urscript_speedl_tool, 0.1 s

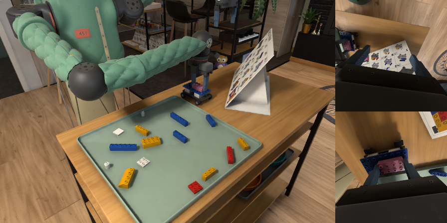R 133 483 943, 0 100 0, 64 0 -77, 63. L 283 259 1202, 0 100 0, 82 0 57, 110. Base. Camera 558, -2 55 83, 100 3 0

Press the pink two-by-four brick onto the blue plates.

speedl(in_tool([0.000, 0.002, -0.005, -0.03, -0.02, 0.00]), a=5) # right
rq_move(87) # right
speedl(in_tool([0.000, 0.000, 0.000, 0.00, 0.00, 0.00]), a=5) # left
rq_move(0) # left
set_base([0.000, 0.000, 0.00])
